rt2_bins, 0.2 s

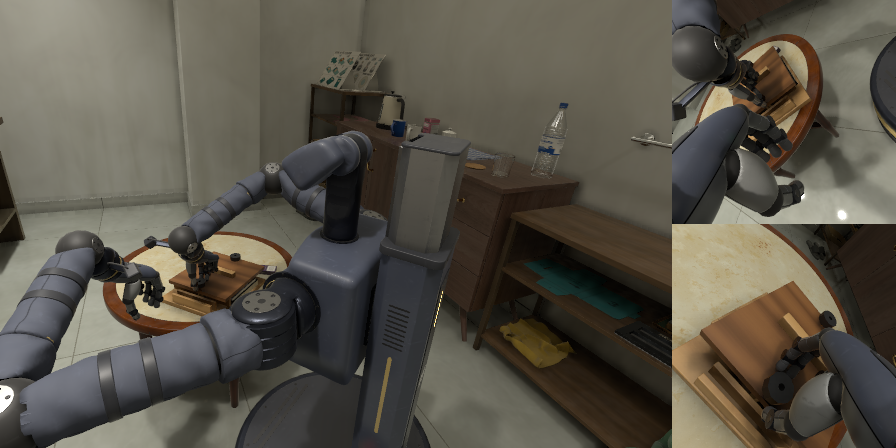R 524 -63 549, -1 0 -100, 39 -92 0, 42, tips 16 18 125, 23 76 125, 6 75 125, -10 42 59, -22 41 54. L 432 184 647, 0 0 -100, -10 99 0, 36, tips 15 -21 124, 21 -72 126, 4 -72 126, -12 -73 122, -28 -75 109. Base. Camera -225 621 1199, 38 -83 -41, -89 -45 9

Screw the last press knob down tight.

0 129 127 128 129 128 210 144 127 128 128 128 128 128 128 128 128 128 128 130 128 128 129 128 128 128 128 128 128 159 128 128 128 128 128 128 128 128 128 128 128 128 128 128 128 128 128 128
